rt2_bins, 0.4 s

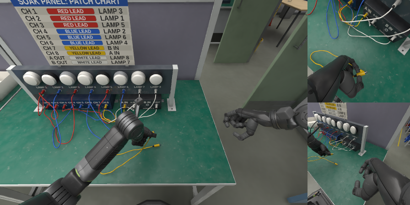R 348 -280 1028, -20 46 -86, 95 31 -6, 13, tips 17 27 106, 17 67 108, 6 44 74, -10 40 66, -21 39 59. L 396 5 904, 9 -72 -69, -34 -68 65, 1, tips 18 -35 106, 20 -56 108, 7 -45 62, -10 -43 56, -22 -42 50. Base. Head 0 47. Camera 70 -2 1485, 68 0 -73, 0 -100 0

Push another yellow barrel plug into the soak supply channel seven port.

0 128 128 128 128 128 128 221 128 128 128 128 128 128 128 128 128 128 128 128 128 128 128 142 134 137 83 149 190 254 129 128 128 128 129 128 128 128 128 128 128 128 128 128 128 128 128 128 128 128
